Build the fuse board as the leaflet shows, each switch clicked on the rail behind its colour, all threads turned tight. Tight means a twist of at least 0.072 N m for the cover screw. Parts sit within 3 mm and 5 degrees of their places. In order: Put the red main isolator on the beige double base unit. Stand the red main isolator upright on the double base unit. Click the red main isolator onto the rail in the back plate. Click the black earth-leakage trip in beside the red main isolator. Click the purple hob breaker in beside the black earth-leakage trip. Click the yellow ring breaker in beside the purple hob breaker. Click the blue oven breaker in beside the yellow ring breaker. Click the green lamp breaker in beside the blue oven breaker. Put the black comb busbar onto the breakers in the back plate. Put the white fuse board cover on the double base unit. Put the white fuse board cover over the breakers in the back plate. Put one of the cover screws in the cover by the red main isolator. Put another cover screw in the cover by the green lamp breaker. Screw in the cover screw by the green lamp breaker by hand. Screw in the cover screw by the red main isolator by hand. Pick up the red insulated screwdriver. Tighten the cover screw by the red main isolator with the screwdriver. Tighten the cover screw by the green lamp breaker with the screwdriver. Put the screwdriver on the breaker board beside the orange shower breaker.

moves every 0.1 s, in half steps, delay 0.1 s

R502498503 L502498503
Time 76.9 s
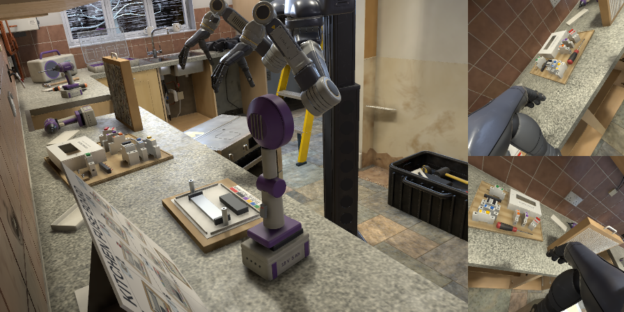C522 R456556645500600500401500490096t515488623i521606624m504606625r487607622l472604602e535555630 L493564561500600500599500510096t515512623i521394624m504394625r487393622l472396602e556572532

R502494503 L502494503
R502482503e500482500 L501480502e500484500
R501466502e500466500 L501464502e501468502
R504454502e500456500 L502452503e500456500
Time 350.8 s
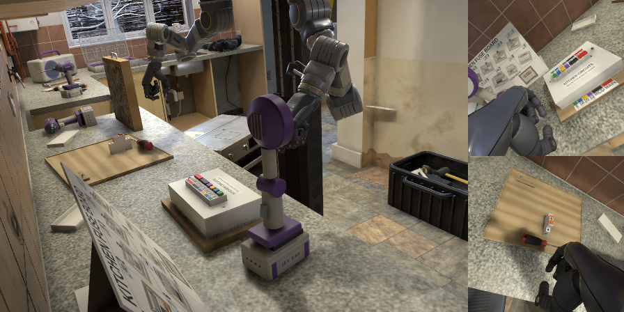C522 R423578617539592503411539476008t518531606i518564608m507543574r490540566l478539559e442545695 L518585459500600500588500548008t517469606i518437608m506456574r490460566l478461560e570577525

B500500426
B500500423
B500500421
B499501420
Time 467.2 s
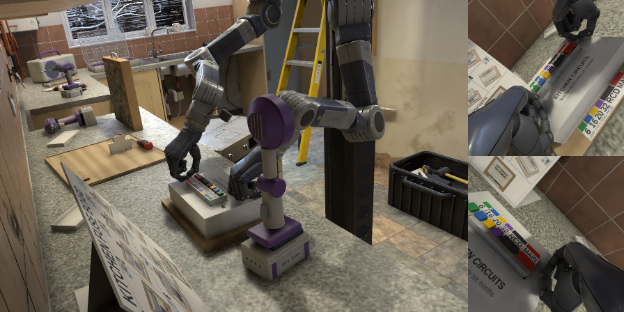C522 R457608483500600500425500434000t516538604i519554608m507545570r490541562l478541556e468547578 L497609448499600500599501516000t518459604i519447604m507456569r490459562l479460556e577585496

Rt500497500i500505500
Rt496499500i505501499
Rt492501500i508498500
R500500500t490502500i508496500
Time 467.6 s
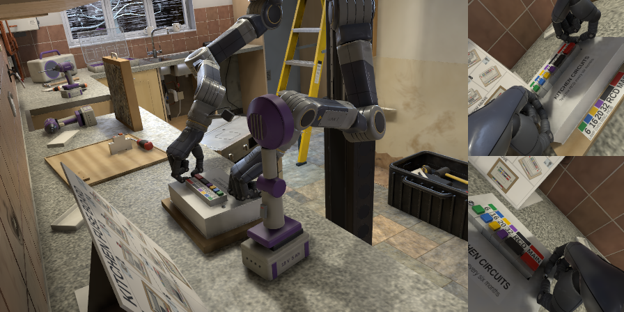C522 R458608482500600500425500434003t517534605i520560609m507545570r490541562l478541556e468547578 L497609448499600500599501516000t518459604i519447604m507456569r490459562l479460556e577585496

Rt494503500i504496500
Rt500505500i500495499
Rt504507499i496492498
Rt506507498i495491497
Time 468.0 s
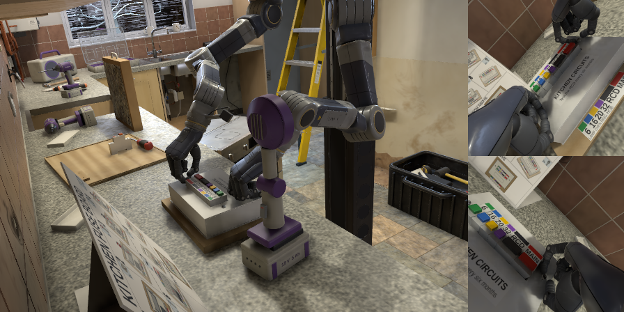C522 R457608482500600500425500434000t509539605i527555609m507545570r490541562l478541556e468547578 L497609448499600500599501516000t518459604i519447604m507456569r490459562l479460556e577585496

Rt505503499i496494498
Ri497495497
Rt505502499i497496497
hold
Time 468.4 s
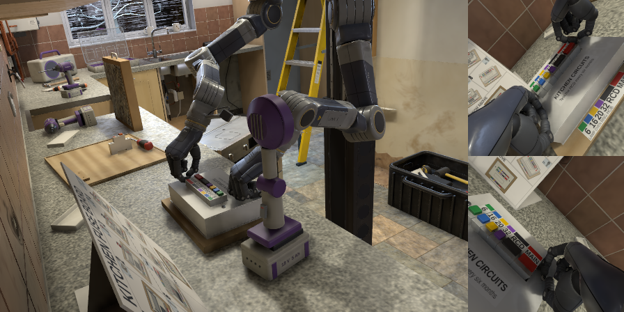C522 R457607482500600500425500434000t511541605i524553609m507545570r490541562l478541556e468547578 L497609448499600500599501516000t518459604i519447604m507456569r490459562l479460556e577585496

Rt506502498i497496497
Rt507502498
Ri498496497
Rt506502498i499496498
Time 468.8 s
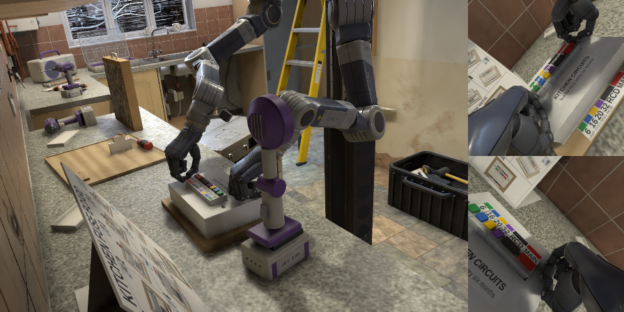C522 R457608483500600500425500434000t514541604i520554608m507545570r490541562l478541556e468547578 L497609448499600500599501516000t518459604i519447604m507456569r490459562l479460556e577585496

hold
Rt503495501i499504501
Rt504494501i499507501
Rt503493501i499507501
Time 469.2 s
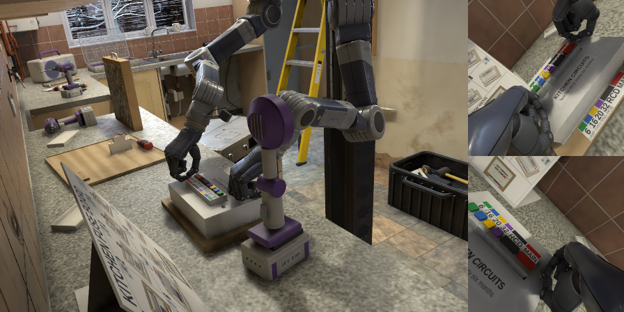C522 R457608483500600500425500434000t516540604i519555608m507545570r490541562l478541556e468547578 L497609448499600500599501516000t518459604i520447604m507456569r490459562l479460556e577585496

Rt500496501i502504500
Rt493499500i506500500
Rt490501500i509497500
Rt492503500i506495500
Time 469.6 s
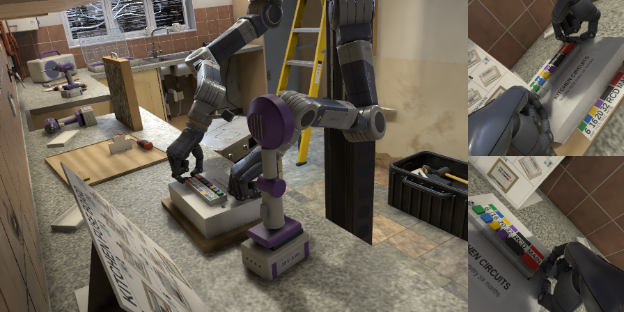C522 R458608482500600500425500434003t514534605i523560608m507545570r490541562l478541556e468547578 L497609448499600500599501516000t518459604i519447604m507456569r490459562l479460556e577585496

Rt498504500i502495499
Rt503506499i497493498
Rt506507498i495491497
Rt505505499i496493498 L505514504
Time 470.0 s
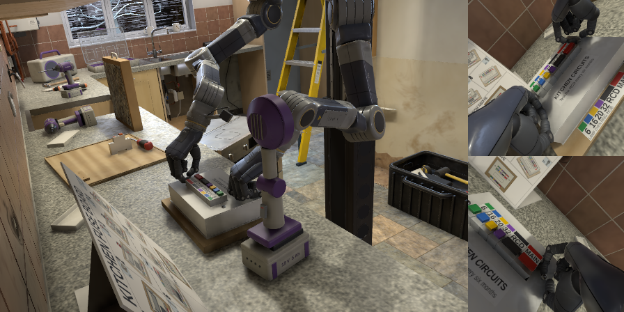C522 R457608482500600500425500434000t510538605i527555608m507545570r490541562l478541556e468547578 L497609448499600500599501516000t518459604i519447604m507456569r490459562l479460556e577585496

Ri497495498
Rt505502499
Ri496496497
Rt506502499
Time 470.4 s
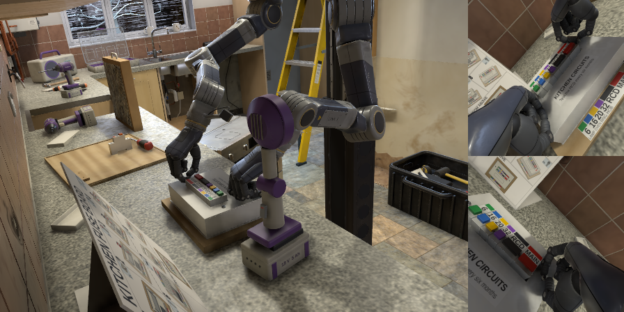C522 R457607482500600500425500434000t512540605i524553609m507545570r490541562l478541556e468547578 L497609448499600500599501516000t518459604i519447604m507456569r490459562l479460556e577585496

Rt506502498
Rt506503498i498496497
Rt506503498
hold
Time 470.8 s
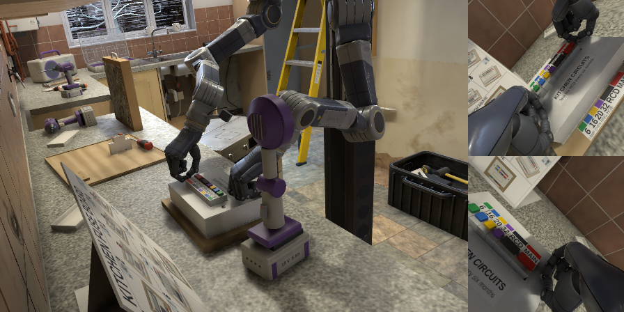C522 R457608483500600500425500434000t514540604i520553608m507545570r490541562l478541556e468547578 L497609448499600500599501516000t518459604i519447604m507456569r490459562l479460556e577585496

Rt504496501i499503501
Rt504495501i499506501
Rt504494501i499507501
Rt501497500i501504500
